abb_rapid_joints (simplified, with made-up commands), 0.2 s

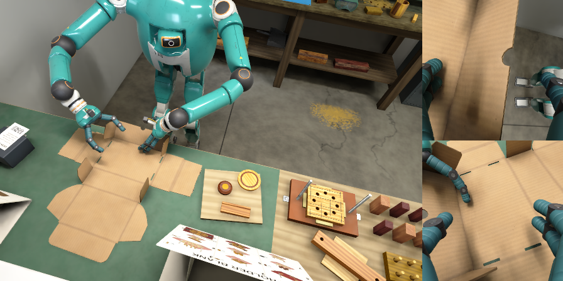R joints 69 48 -40 77 97 -59 53, 626 -94 102, 24 71 -66, 91 -40 -9, 99, tips 0 -59 146, 12 57 147, -12 58 147. L joints 80 42 -64 74 111 -64 42, 529 13 38, -15 -63 -77, -98 -1 20, 122, tips 0 69 145, 12 -68 146, -12 -71 145. Torso joints 445. Base. Camera 1192 344 962, -60 -6 -80, -18 98 7
T_ROB_R: MoveAbsJ [69.2,47.7,-40.3,76.6,97.0,-59.3,52.7], v10, fine, tool0;
T_ROB_R: g_MoveTo 99.3;
T_ROB_R: Set_thumb [0.0,-58.9,145.6];
T_ROB_R: Set_index [11.5,57.3,146.8];
T_ROB_R: Set_middle [-11.5,57.7,146.8];
T_ROB_L: MoveAbsJ [80.2,42.4,-64.4,74.4,111.0,-63.7,41.5], v10, fine, tool0;
T_ROB_L: g_MoveTo 121.7;
T_ROB_L: Set_thumb [0.0,69.0,145.5];
T_ROB_L: Set_index [11.5,-68.1,146.4];
T_ROB_L: Set_middle [-11.5,-71.4,144.5];
Set_torso [445.2];
Set_base [0.0,0.0,0.0];

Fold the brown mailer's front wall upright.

T_ROB_R: MoveAbsJ [67.7,44.5,-35.8,66.1,102.1,-58.2,42.9], v300, fine, tool0;
T_ROB_R: g_MoveTo 99.4;
T_ROB_R: Set_thumb [0.0,-59.0,145.5];
T_ROB_R: Set_index [11.5,57.7,146.8];
T_ROB_R: Set_middle [-11.5,57.3,147.1];
T_ROB_L: MoveAbsJ [79.8,40.6,-64.9,70.4,112.7,-66.4,41.0], v100, fine, tool0;
T_ROB_L: g_MoveTo 119.3;
T_ROB_L: Set_thumb [0.0,69.1,145.4];
T_ROB_L: Set_index [11.5,-68.0,146.3];
T_ROB_L: Set_middle [-11.5,-65.4,147.5];
Set_torso [443.7];
Set_base [-0.1,0.0,0.0];
